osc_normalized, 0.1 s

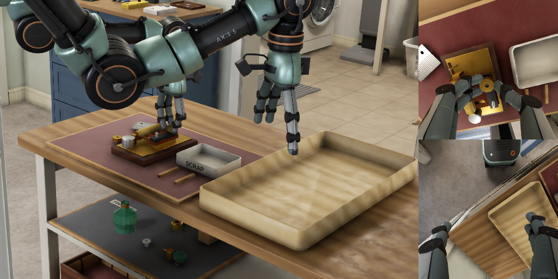R 563 -183 257, 0 1 -100, 0 100 1, 126, tips 0 -75 146, 12 74 147, -12 74 147. L 489 325 79, 0 0 -100, 27 -96 0, 17, tips 0 17 145, 12 -17 146, -12 -16 147. Base. Camera 124 -1253 693, 26 89 -37, 96 -27 4

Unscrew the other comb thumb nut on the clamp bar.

[0.000, 0.000, 0.000, 0.000, 0.000, 0.000, -1.00, 0.000, 0.000, 0.000, 0.000, 0.000, 0.000, 0.000, 0.000, 0.000, 0.002, -0.001, -0.006, 0.002, -0.003, 0.333, 0.97, 0.000, 0.000, 0.000, 0.000, 0.000, 0.000, 0.000, 0.000, 0.000, 0.000, 0.000, 0.000]
